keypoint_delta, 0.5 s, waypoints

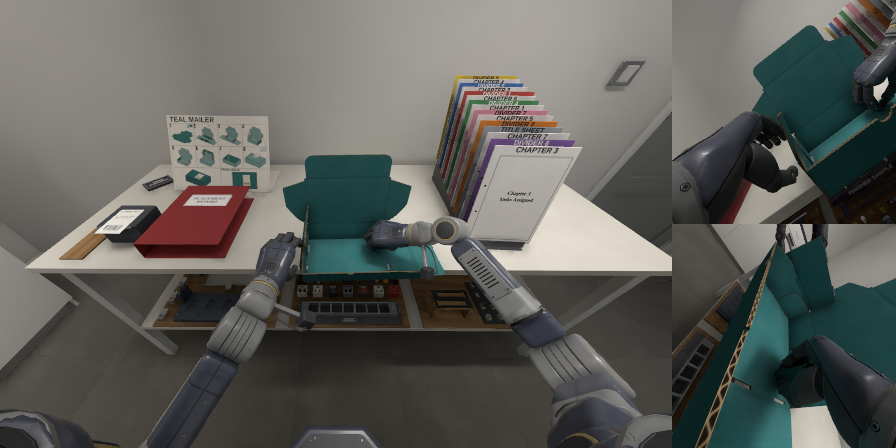R 125 514 479, -13 88 47, -96 -22 15, 1, tips 10 40 122, 20 56 123, 4 57 124, -13 56 121, -27 58 109. L -103 440 374, 12 72 69, -13 70 -71, 43, tips 15 -22 124, 20 -80 125, 4 -80 124, -12 -81 122, -27 -83 109. Base. Head 0 41. Camera 1330, 0 66 75, 100 0 0

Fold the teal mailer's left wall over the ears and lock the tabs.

R495517500497502496506504495t506510497i501497500m500500500r501499500l500499499 L493500520517515465546519473t500506501i501502501m500501501r500502500l500502500 B500500500
